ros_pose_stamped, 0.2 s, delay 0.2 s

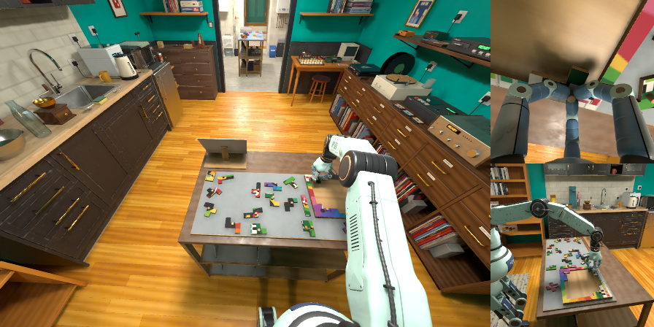R 645 -174 842, -1 1 -100, 19 98 1, 6, tips 0 -12 132, 9 5 132, -9 5 132. Base. Camera 50 212 1563, 70 2 -72, 3 -100 0
pose: {position: {x: 0.6449, y: -0.1738, z: 0.8423}, orientation: {x: -0.098, y: -0.995, z: -0.003, w: 0.003}}
gripper: {position: 0.0065}
thumb: {thumb_x: 0.0000, thumb_y: -0.0125, thumb_z: 0.1320}
index: {index_x: 0.0091, index_y: 0.0055, index_z: 0.1321}
middle: {middle_x: -0.0093, middle_y: 0.0053, middle_z: 0.1319}
base: {forward: 0.0000, left: 0.0000, turn_left: 0.000}

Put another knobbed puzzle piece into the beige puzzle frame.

pose: {position: {x: 0.6459, y: -0.1736, z: 0.8325}, orientation: {x: -0.098, y: -0.995, z: -0.003, w: 0.003}}
gripper: {position: 0.0000}
thumb: {thumb_x: 0.0000, thumb_y: -0.0019, thumb_z: 0.1248}
index: {index_x: -0.0049, index_y: -0.0029, index_z: 0.1203}
middle: {middle_x: 0.0047, middle_y: -0.0037, middle_z: 0.1199}
base: {forward: 0.0000, left: -0.0001, turn_left: 0.000}
